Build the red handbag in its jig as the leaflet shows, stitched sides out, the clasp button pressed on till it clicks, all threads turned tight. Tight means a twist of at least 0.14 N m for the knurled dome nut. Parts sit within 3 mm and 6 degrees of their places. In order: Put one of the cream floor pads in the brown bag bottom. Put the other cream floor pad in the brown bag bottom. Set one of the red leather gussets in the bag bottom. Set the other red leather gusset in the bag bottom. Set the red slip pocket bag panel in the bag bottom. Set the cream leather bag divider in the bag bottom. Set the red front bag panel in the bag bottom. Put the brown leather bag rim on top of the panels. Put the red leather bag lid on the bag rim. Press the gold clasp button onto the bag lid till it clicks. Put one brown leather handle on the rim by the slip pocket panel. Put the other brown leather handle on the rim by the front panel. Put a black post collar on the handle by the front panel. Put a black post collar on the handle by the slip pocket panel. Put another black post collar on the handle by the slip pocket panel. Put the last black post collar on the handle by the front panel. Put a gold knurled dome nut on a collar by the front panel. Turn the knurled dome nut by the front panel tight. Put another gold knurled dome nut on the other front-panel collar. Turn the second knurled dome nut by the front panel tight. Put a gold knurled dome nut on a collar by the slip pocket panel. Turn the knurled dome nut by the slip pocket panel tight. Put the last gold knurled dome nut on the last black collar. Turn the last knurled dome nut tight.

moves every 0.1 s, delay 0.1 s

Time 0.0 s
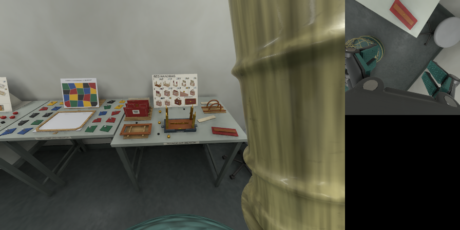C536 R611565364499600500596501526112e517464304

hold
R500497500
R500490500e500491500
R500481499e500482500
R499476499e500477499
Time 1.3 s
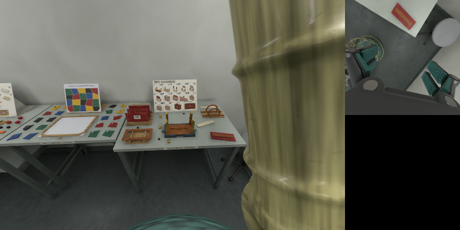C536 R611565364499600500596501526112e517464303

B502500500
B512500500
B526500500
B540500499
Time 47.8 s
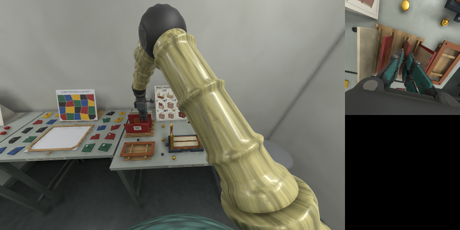C536 R446628420501600495506495400010e494500337

R501461500500493500500
R504454499500488501500
R508451496500484501500
R520455492500482501500
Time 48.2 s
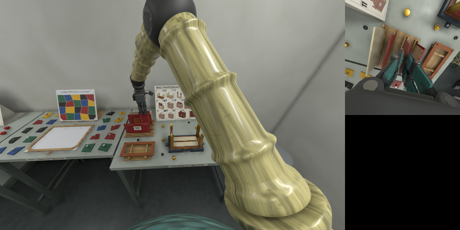C536 R447613420501600496516496401010e498493334

R531462488500482501500
R541472485500482500500e543471488
R546481483500483500500
R548486482500484500500
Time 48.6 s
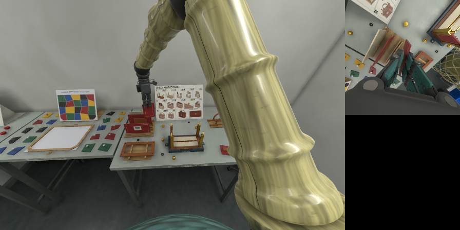C536 R462595414501600497545497411010e519477326

R549486482500485500500
R548486481500484500500
R548486481500484500500
R549486482500485500500e550485484
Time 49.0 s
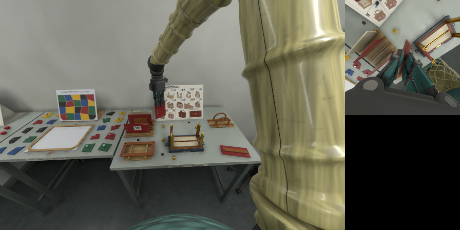C536 R483590406500600498565498424010e538468319

R549486482500485500500e552488484
R549487481500484500500e550489482
R548487481500484500500e549491480
R548486482500484499500e550494479
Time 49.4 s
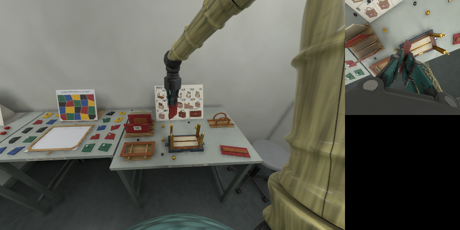C536 R501584399499600499579500439010e555464313

R549486482500485499500
R549486482500485500500
R548487482500484500500
R547492482500483499500e550504477
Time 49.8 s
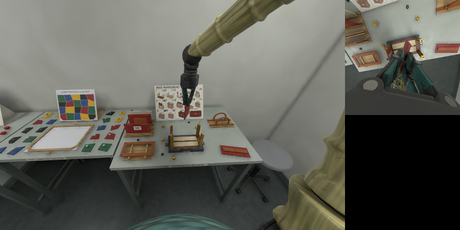C536 R525577390499600499593501462010e583462300

R545500483500482499500e549508481
R536515487500482499500e541512492
R525529491500482499500e530514504
R512537496500484499500e517514514
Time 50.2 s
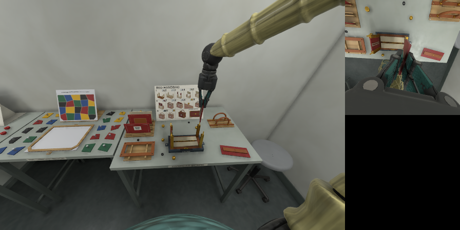C536 R542580384499600500599501489010e601467296

R503537498500487499500e508512519
R500527499500492500500
R499514499500496500500
R500505500
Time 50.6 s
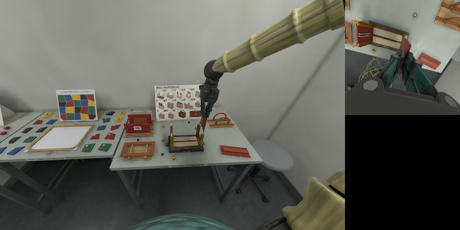C536 R544594383500600499600500506010e604471302

R499501500
hold
hold
R499503499
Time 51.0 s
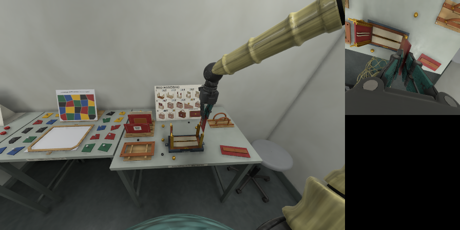C536 R544595383500600500600500506010e603471302

R497507499
R497508499
R499510500501499500500
R500516499
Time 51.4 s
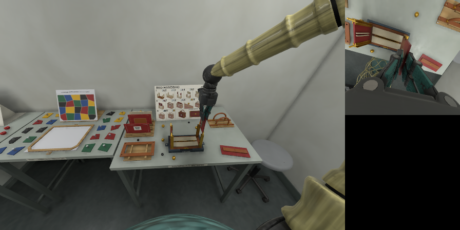C536 R543597383500600500600500506010e602471304

R500524499500500500500e496506514
R500533500e493508520
R499539501e490510524
R500538500e489510524
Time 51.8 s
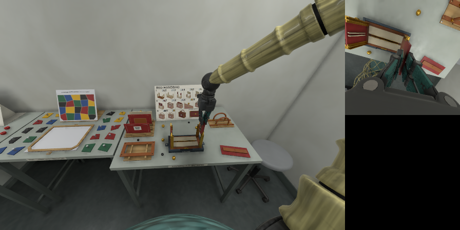C536 R543610383500600500600500507010e599475313

R500533499e490509521
R499524499e492506515
R499515499e494504510
R500509500e496503506
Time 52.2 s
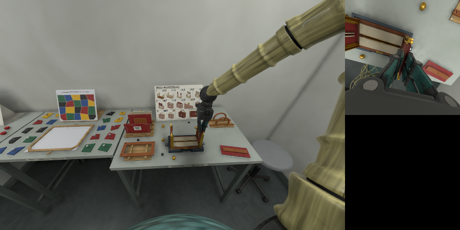C536 R543623383500600500600500507010e595478320

R500507500e497503505
R500504500e499502503
R500501500
hold
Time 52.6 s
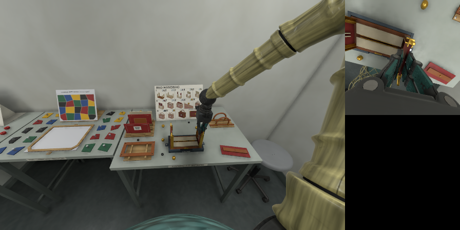C536 R543625383500600500600500507010e595478321

hold
R500501500500500500514
hold
hold
hold
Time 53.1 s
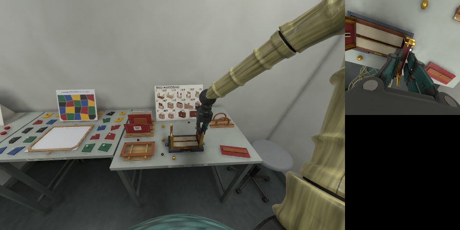C536 R544626383500600500600500507024e595479321

R499494499
R499486499
R500481500500499500500
R499481500500497500500
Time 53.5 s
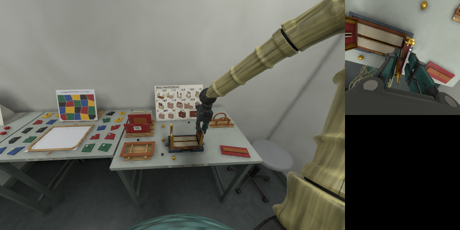C536 R543622383500600500600500507024e596477318

R494478502500493500500e510498490
R486472506500487500500e510501493
R474474511500483500500e503504503
R461483517499481500500e490508518
